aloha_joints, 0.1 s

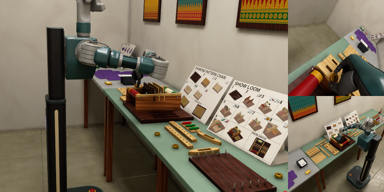R joints 80 18 -84 100 97 -61 -27, 415 160 942, -1 0 -100, -26 97 0, 15, tips 17 26 125, 15 67 126, 6 44 69, -10 42 62, -22 40 56. Torso joints 673. Base. Camera -182 -1612 1348, 33 91 -25, 94 -33 5
[1.394, 0.306, -1.468, 1.737, 1.695, -1.061, -0.476, 0.15, 0.017, 0.026, 0.125, 0.015, 0.067, 0.126, 0.006, 0.044, 0.069, -0.010, 0.042, 0.062, -0.022, 0.040, 0.056, 0.673, 0.000, 0.000, 0.000]

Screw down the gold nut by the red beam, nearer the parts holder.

[1.395, 0.306, -1.469, 1.737, 1.694, -1.061, -0.475, 0.19, 0.010, 0.024, 0.124, 0.021, 0.069, 0.125, 0.006, 0.044, 0.069, -0.010, 0.042, 0.061, -0.022, 0.040, 0.055, 0.673, 0.000, 0.000, 0.000]
